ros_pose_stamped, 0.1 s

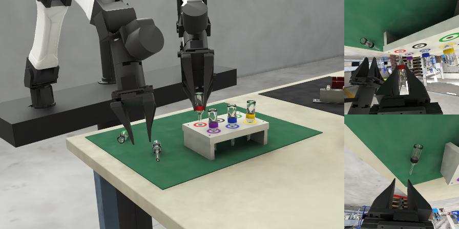R 528 -297 54, 39 -18 -90, 61 79 11, 32. L 555 -151 96, 63 -57 -53, 67 74 1, 19. Camera 1193 -773 359, -73 62 -30, 66 75 -5
right_pose: {position: {x: 0.5282, y: -0.2975, z: 0.0543}, orientation: {x: 0.325, y: 0.919, z: -0.020, w: 0.222}}
right_gripper: {position: 0.0319}
left_pose: {position: {x: 0.5548, y: -0.1513, z: 0.0961}, orientation: {x: 0.319, y: 0.813, z: -0.171, w: 0.456}}
left_gripper: {position: 0.0191}

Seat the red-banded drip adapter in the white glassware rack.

right_pose: {position: {x: 0.5281, y: -0.2974, z: 0.0543}, orientation: {x: 0.325, y: 0.919, z: -0.020, w: 0.222}}
left_pose: {position: {x: 0.5549, y: -0.1514, z: 0.0825}, orientation: {x: 0.319, y: 0.813, z: -0.171, w: 0.456}}
left_gripper: {position: 0.0151}
